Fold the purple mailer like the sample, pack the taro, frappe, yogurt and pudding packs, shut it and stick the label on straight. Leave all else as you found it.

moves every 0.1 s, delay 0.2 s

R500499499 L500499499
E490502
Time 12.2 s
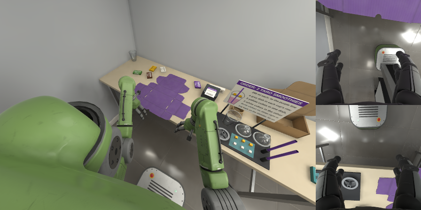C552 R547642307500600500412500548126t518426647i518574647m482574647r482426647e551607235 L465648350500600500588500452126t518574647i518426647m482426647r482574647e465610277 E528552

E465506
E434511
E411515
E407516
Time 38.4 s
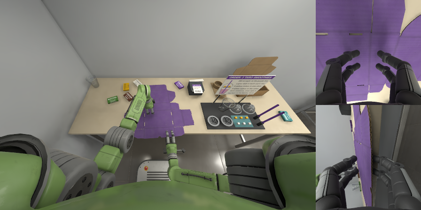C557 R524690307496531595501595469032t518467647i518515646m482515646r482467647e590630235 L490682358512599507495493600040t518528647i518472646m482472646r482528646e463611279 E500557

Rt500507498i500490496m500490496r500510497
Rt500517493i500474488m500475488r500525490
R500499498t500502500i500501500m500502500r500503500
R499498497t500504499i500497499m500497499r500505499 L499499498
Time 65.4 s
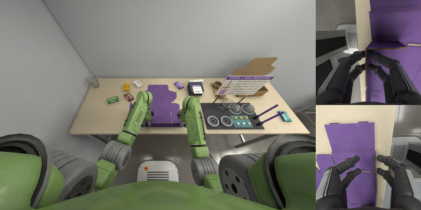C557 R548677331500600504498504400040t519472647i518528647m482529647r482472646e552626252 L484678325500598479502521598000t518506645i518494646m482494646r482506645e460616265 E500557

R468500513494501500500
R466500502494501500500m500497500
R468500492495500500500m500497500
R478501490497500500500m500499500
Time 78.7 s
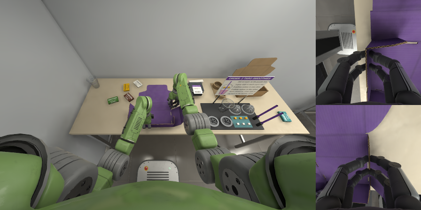C557 R533677365491599490600509501000t519496645i518508645m482505645r482496645e547610295 L484679323500600490502510600000t518506645i518494645m482495646r482507646e458621257 E500557

R492499478507503491500 L500505497
R491502480506506490500
R489505482505509490500 Lt500476486r500464476
R489506484505510490500
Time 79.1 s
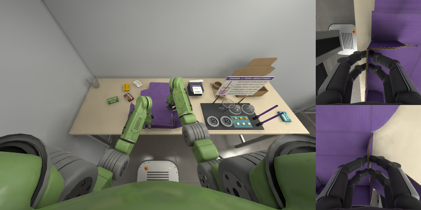C557 R531676358502600499600498499000t519496645i518508645m482505645r482496645e545614285 L484679323500600490503510599000t518507646i518495645m482494646r482506645e458621257 E500557

R488508485505512492500 Li500537470m500541468r500465476
R487509486505514495500 Lt500472482i500535474m500540470r500463472
R488511486504514497500
R489514486504514500500
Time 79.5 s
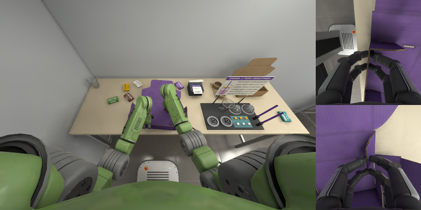C557 R527678353516598507597485481000t519495646i518508645m482505645r482496645e541618276 L484679322500599490503510599000t518507646i518495645m482493646r482505645e458620256 E500557

R490517485504514503500t499527482i500465477
R492522485504512507500
R496527485503508511500i500464476
R500528486501504512500
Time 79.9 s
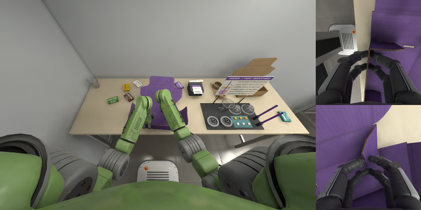C557 R523681350519597513591488459000t519493647i518508644m482505645r482496645e541622272 L485679323500599490503510599000t518507646i518495645m482493646r482505645e458621257 E500557

R502523490499501509500
Rt499531480i500466479
hold
R503511502
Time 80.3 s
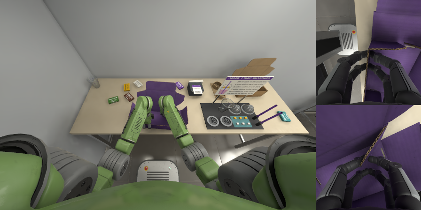C557 R522685347509598518589500454000t520491647i518507642m482505645r482496645e544627266 L485679324500600490503510599000t518507646i518495645m482493646r482505645e459621259 E500557

Lt500474484i500537473m500540471r500463473
Rt499528483
Lt500477486i500535476m500537475r500466476
R502509501 L499504499t500489494i500517491m500518491r500483491
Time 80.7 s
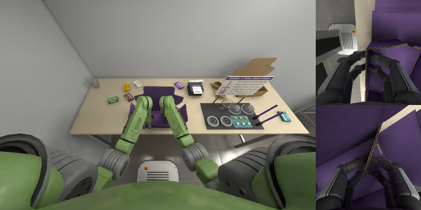C557 R522687347508598517589501454000t519494646i518506642m482505645r482496645e544627264 L485679323500600490502510600000t518506645i518494645m482493646r482505645e458621258 E500557

R502511501 L499502498t500501500i500501500m500501500r500499500
R503513501 L499501498i500499500m500499500r500501500
R502513501 L500499499i500501500m500501500r500499500
R502513500 L500488500i500501499m500501499r500499500
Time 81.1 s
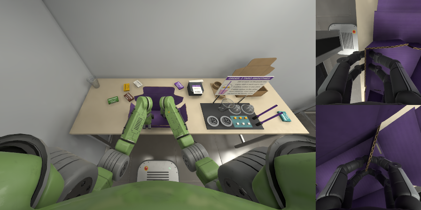C557 R522687347507598518589502454000t519494645i518507642m482505645r482496645e545628264 L485679322500599490502510599000t518508645i518492646m482492647r482507646e458621257 E500557

L500474501t500502500i500500499m500499499r500501500
L501469502500498500500t500509500i500492499m500491499r500509499
L500471504500494500500t500517500i500484499m500484499r500518499
L497480508500485501500t500516501i500483500m500483500r500518500
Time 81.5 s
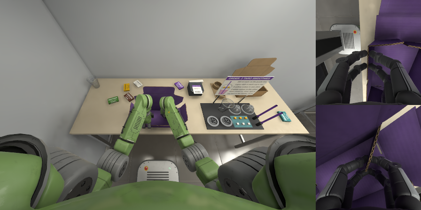C557 R522687347507598518589502454000t519494645i518507642m482505645r482496645e545628264 L485673322499599490502510599002t518509646i518490646m482490647r482508647e458618257 E500557

L495490512501475503500i500488501m500489501r500512501
L494496514502469503500e501502506
L493497515503468503500m500499500e500502505
L493497515503468503500
